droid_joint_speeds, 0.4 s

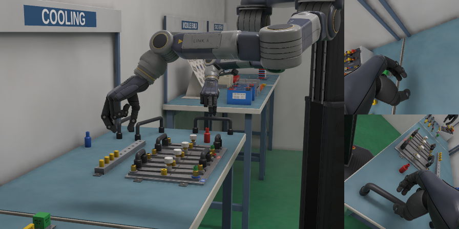R joints -49 -62 90 76 95 -101 -117, 122 -516 97, 0 0 -100, 42 91 0, 27, tips 15 26 124, 23 68 125, 7 68 125, -10 40 66, -21 39 59. L joints 40 78 -90 81 51 -61 48, 622 186 198, 0 0 -100, -100 1 0, 26, tips 15 -26 124, 24 -67 126, 7 -68 126, -9 -40 65, -22 -38 59. Torso joints 671. Base. Camera 788 1361 440, -24 -95 -18, -97 25 0

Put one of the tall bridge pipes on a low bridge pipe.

[-0.04, 0.09, -0.06, -0.13, -0.06, 0.08, -0.13, 0.72, 0.000, 0.000, 0.000, 0.000, 0.000, 0.000, 0.000, 0.000, 0.000, 0.000, 0.000, 0.000, 0.000, 0.000, 0.000, 0.00, 0.00, 0.00, 0.00, 0.00, 0.00, 0.00, 0.72, 0.000, 0.000, 0.000, 0.000, 0.000, 0.000, 0.000, 0.000, 0.000, 0.000, 0.000, 0.000, 0.000, 0.000, 0.000, 0.000, 0.000, 0.000, 0.000]
